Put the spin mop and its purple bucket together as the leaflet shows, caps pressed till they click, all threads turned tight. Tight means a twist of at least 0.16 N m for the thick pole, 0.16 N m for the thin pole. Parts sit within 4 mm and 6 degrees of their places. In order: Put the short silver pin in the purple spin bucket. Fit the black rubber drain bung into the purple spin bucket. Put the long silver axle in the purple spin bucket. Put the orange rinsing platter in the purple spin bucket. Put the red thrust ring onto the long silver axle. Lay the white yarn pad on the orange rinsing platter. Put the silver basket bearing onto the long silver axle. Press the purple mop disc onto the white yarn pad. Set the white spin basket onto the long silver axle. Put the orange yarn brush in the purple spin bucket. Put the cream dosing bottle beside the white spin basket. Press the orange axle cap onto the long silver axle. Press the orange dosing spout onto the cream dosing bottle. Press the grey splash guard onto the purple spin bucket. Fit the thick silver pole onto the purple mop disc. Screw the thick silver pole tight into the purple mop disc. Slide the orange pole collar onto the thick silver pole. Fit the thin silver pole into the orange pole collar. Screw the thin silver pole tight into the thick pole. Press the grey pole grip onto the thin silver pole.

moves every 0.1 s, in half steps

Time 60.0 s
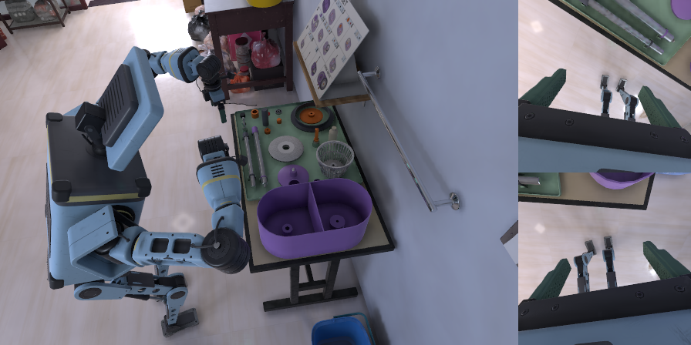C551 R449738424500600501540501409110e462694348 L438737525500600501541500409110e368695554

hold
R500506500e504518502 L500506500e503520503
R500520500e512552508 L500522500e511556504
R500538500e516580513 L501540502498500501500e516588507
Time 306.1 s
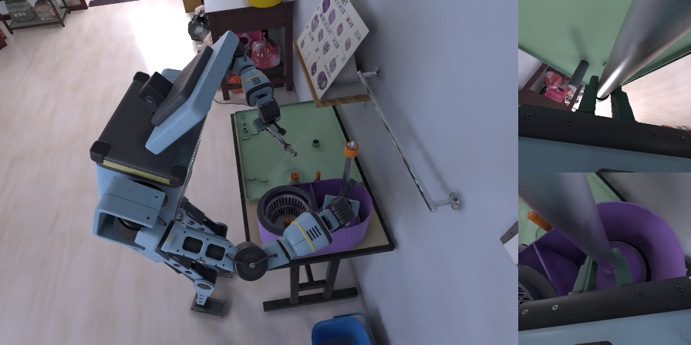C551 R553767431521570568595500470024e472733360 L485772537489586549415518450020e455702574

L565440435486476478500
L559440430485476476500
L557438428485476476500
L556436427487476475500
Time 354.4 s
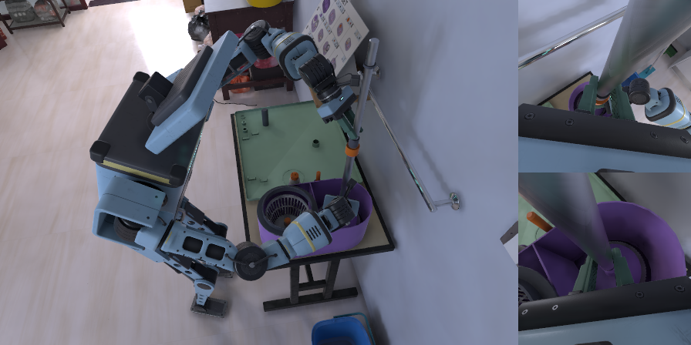C551 R553768431522570567595500469024e472734360 L554683430552571452432500426021e488660522

L499500498497562500500
L499500498499564498500
L496502498500564500500e520542483
L496502498500554500500
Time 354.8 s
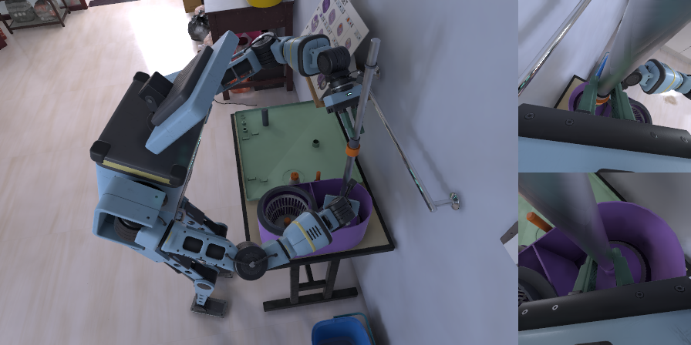C551 R553768431522571567595501469024e472733360 L553683430525571434407500464020e493670522

L497502497500530500500
hold
hold
L498500501
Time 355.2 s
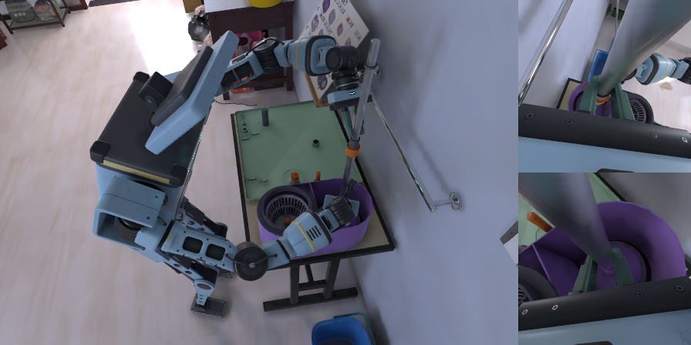C551 R553768431522570568595501469024e472734360 L553683430517571431403500476020e494672520

L501500502500502500515
L500500500
hold
hold
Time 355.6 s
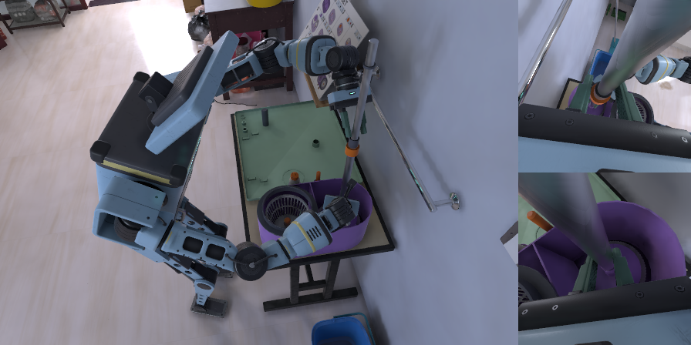C551 R553768431521570568595500470024e472734360 L553683430516571431403500477035e494672520

hold
hold
R500500500500500500521 L495474525
L488452552
L479450575
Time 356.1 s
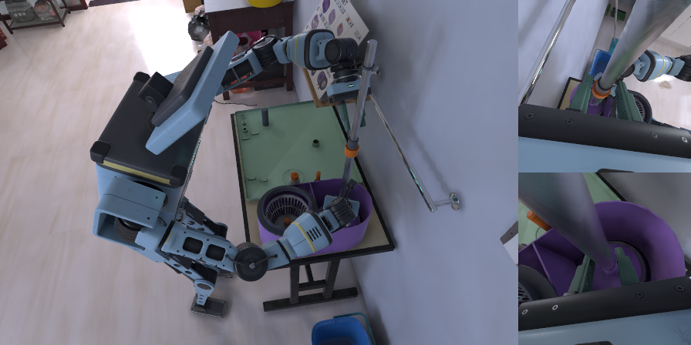C551 R553768430522570568595500470040e472734360 L552678435516571431403500477035e492670523

R499496498 L473468588500498500514e473488567
R493470480 L469486597501492502500e462496585
R485438458498500501500 L465506598504484505500e457506589
R478420440494500502500 L463518596505476503500e450508589
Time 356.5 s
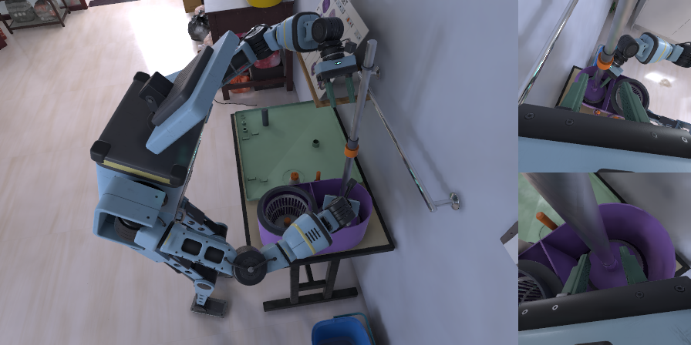C551 R551761426522571567595500470045e471732354 L545674456520571433404499471049e484670540

R467426433488498505500 L463530596507470505500
R454436426481498505500 L462534595505468506500
R440452422475496508500e483460430 L462542592504468507500
R430466417471496509500 L462550585502468506500
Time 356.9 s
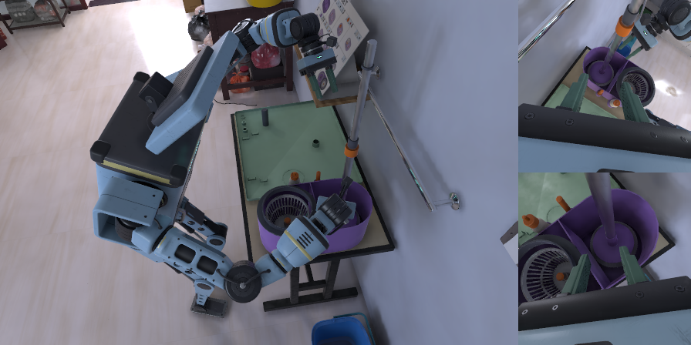C551 R541747410518579558596500471045e469725340 L537682476532574442414497449049e471674559

R423476415471496509500 L461558578504468505500
R419488416471496509500 L463570571504468505500
R418492418471496509500 L463576562501468504500
R416496419471496509500 L467584554500468503500
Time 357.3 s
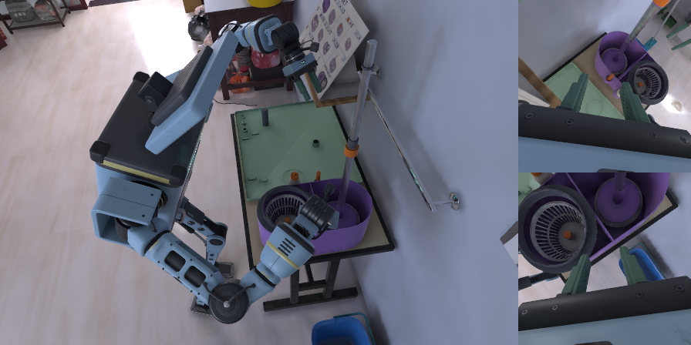C551 R524743392513591540596499473045e461719326 L529697492543576452430495429049e457683572

R413498419472496510500 L472590547500466503500
R413502419472496510500 L475594539501466502500
R413504419471496509500e451476448 L480598535500468500500
R413504419471496509500e449472449 L486600536500468500500
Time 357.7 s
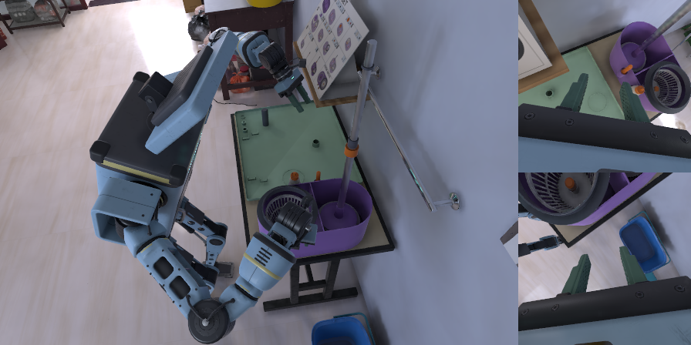C551 R506742375506598520597499475045e451715313 L523717501554576464450495414049e445692578

R414504423471496509500e445462450 L491602536500466500500
R425506433475496508500e450466459 L497600534499466498500
R441504445481498508500e456470466 L501598536499468498500
R466506469490498506500e475482482 L504600541500468497500
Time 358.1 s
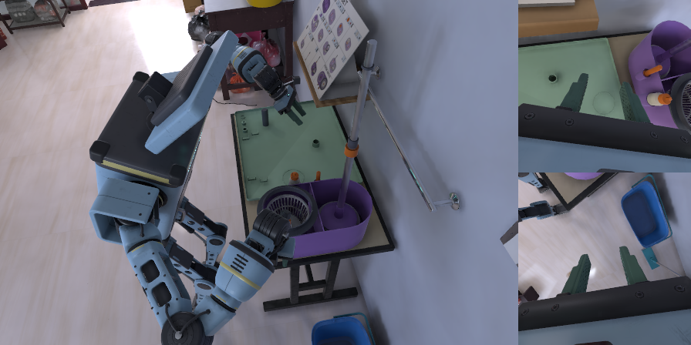C551 R489743360501600502597500477045e440708304 L522740508562576478473494404049e440697580

R490500488 L505596546500466494500
L500596550499466496500
L495594554500466494500
L485586560502466493500
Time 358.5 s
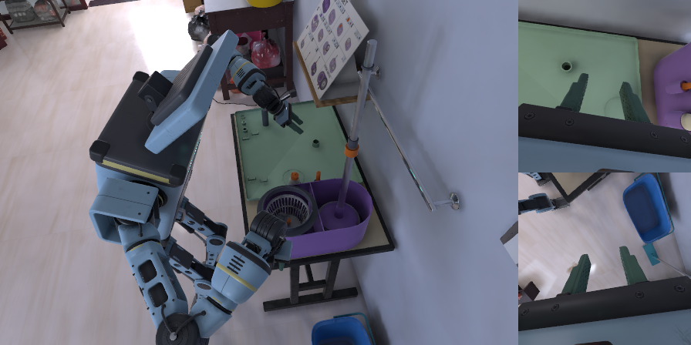C551 R488743359500600500598500478045e438707303 L522761519568573494498494400049e439700581

L476580565502466493500
L466572571503466495500
L454562576503466495500
L445550578502464493500
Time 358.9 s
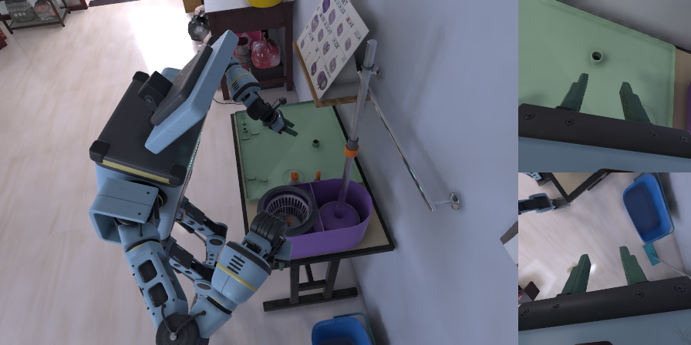C551 R488743359500600500598500478045e438707303 L515777534570570513522496403049e435702581

L436542580504464492500
L429536578506466492500
L425530576508466494500
L424524577506466495500
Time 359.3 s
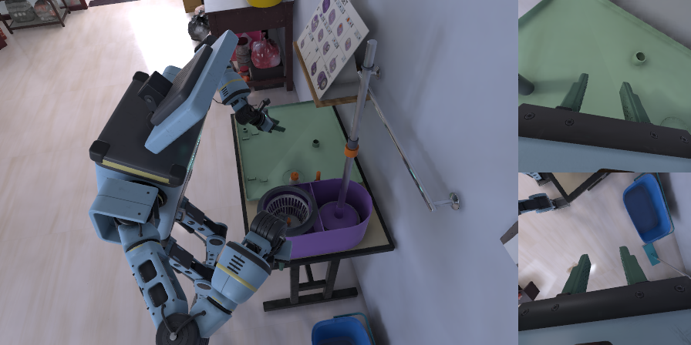C551 R488743359500600501598500478045e438707303 L500785551568565534547497412049e429701583

L422520579508464494500
L421518577509464495500
L424516574509466495500
L436516567507474496500
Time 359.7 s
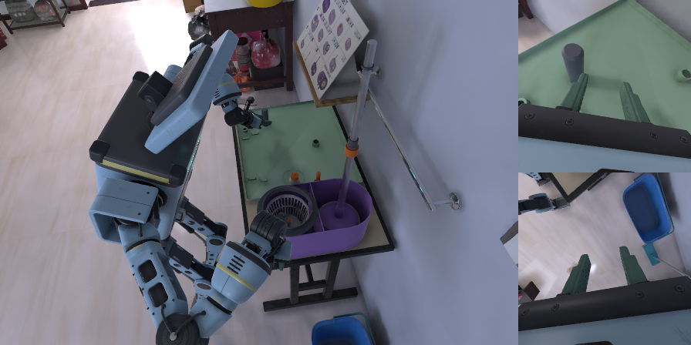C551 R488743359500600501598500478045e438707303 L483789568559560554568499427049e424699583

L453516556506484498500
L475510532
L491502511
L500500500500498500500
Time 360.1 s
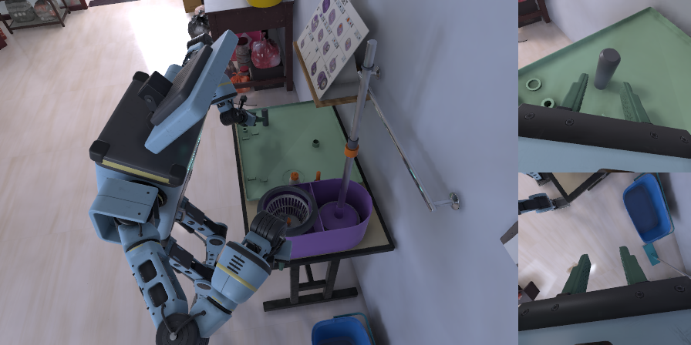C551 R488743359500600500598500478045e438707303 L476791576556558560573500432049e422698583

L502500499
hold
L503502503
L514516514
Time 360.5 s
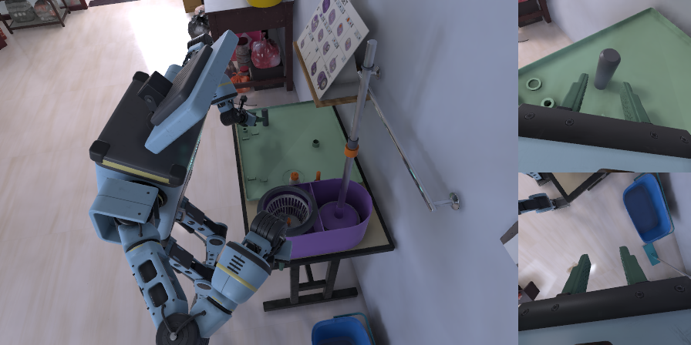C551 R488743359500600500598500478045e438707303 L477791576555557560574500432049e422698583

L529528528
L534534534
L533532533
L523526525
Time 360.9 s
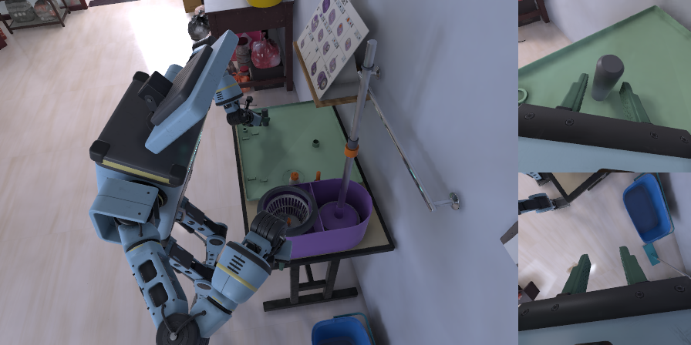C551 R488743359500600500598500478045e438707303 L483798583555557560574500432049e428701583

L516516516
L506508508
hold
hold
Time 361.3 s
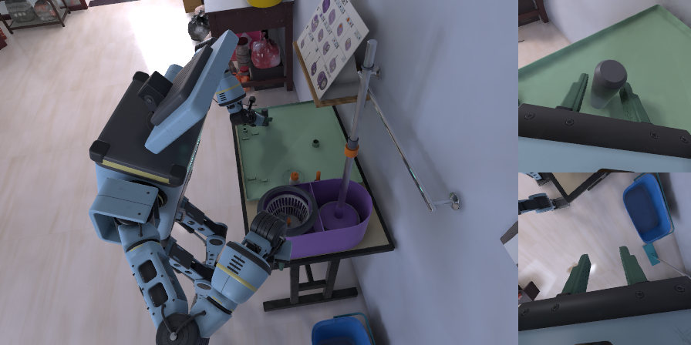C551 R488743359500600500598500478045e438707303 L485800585555557560574500432049e430702582

L500500500500502500460
L500500500500500500460
L498500501500500500460
L500500500500500500467
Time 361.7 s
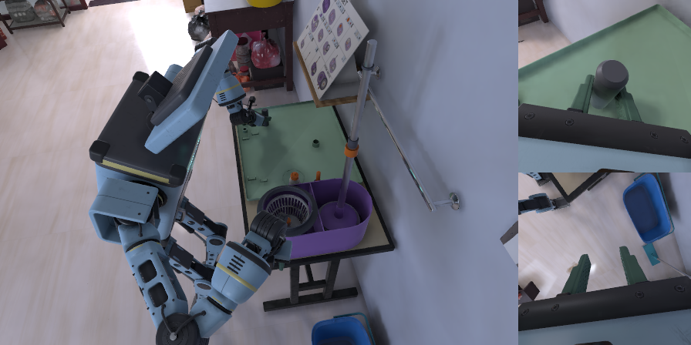C551 R488743359500600500598500478045e438707303 L485800585556557560573500432032e429702582

hold
hold
R500494500 L502494499
R500476500499500498500e501498507 L504478499e500482500
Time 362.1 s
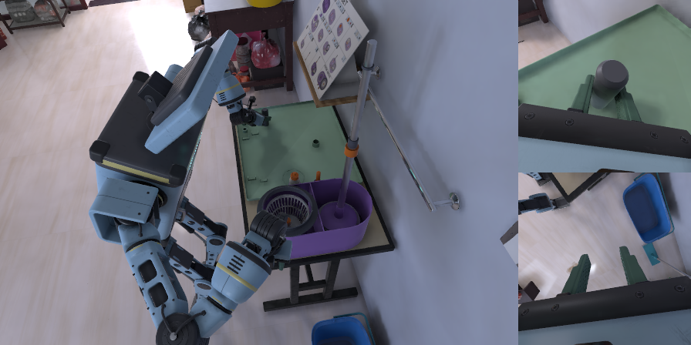C551 R488742359500600500598500478045e438707303 L486799585556557560573500432032e429702582

R501456502499500496500e496488514 L507458499500500497500e500464500
R501442502e492470515 L504448499499500496500e493454501
R500442500e492466515 L504446499e486454502
R500448500500500500500e491468518 L501448502e481456503
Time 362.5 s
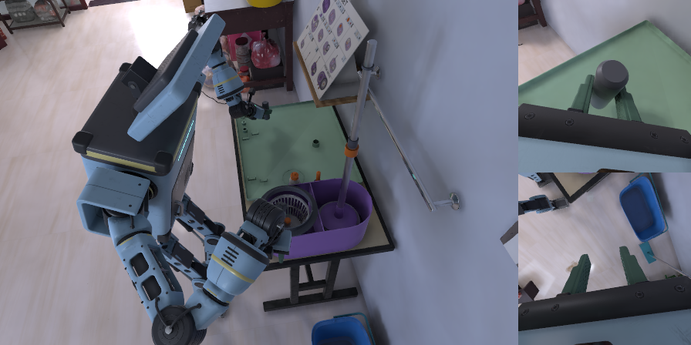C551 R488729359502600500598498478045e437702306 L487787585557556560573498432032e427693583

R500458500e486468517 L498456501e483464501
R498472501e483472520 L494468500e484474500
R500492500501500504500e483484520 L490486501501500504500e484488500
R500510500e492502515 L488504502501500507500e487502500
